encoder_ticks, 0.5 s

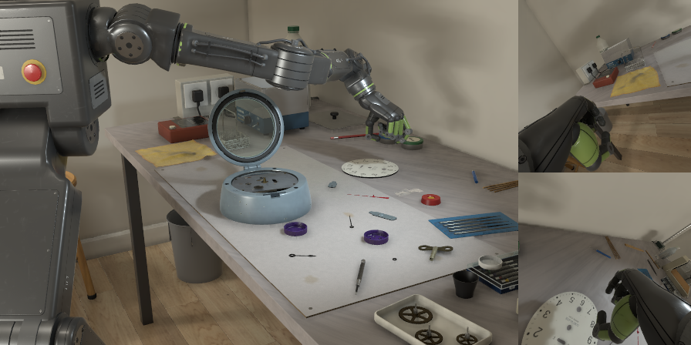R joints 17 74 -19 60 42 -81 94, 322 -759 75, 3 2 -100, -38 -93 -3, 20, tips 17 23 107, 17 71 108, 6 44 74, -10 40 66, -21 39 59. L joints 61 54 -101 123 -1 -36 87, 404 72 51, 16 -33 -93, -83 46 -31, 3, tips 17 -34 107, 18 -60 107, 6 -43 74, -10 -40 66, -21 -39 59. Torso joints 397. Base. Camera -1248 -560 554, 94 7 -33, 6 -100 -4
2247,2895,1829,2734,2523,1122,3116,20,17,23,107,17,71,108,6,44,74,-10,40,66,-21,39,59,2739,2659,896,3448,2031,1641,3035,3,17,-34,107,18,-60,107,6,-43,74,-10,-40,66,-21,-39,59,397,0,0,2048

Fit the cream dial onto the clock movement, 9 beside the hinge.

2331,2805,1808,2625,2428,1165,3086,20,17,22,107,17,71,108,6,44,73,-10,41,65,-21,39,59,2738,2659,897,3448,2031,1641,3035,3,17,-34,107,18,-60,107,6,-43,73,-10,-40,66,-21,-39,59,397,0,0,2048
